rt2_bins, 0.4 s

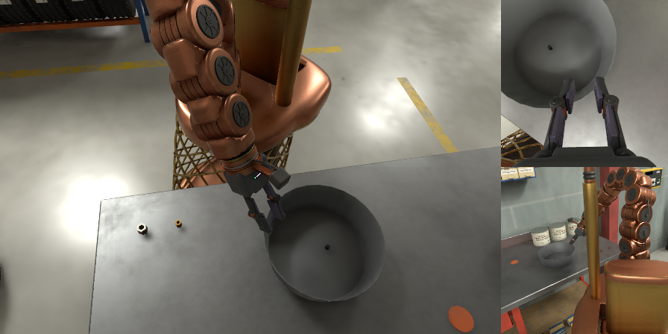R 346 377 124, 9 59 -80, 99 -16 0, 28. Camera 609 479 687, -49 -29 -82, -56 82 4

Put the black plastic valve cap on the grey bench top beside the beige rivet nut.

0 94 190 116 132 127 167 181
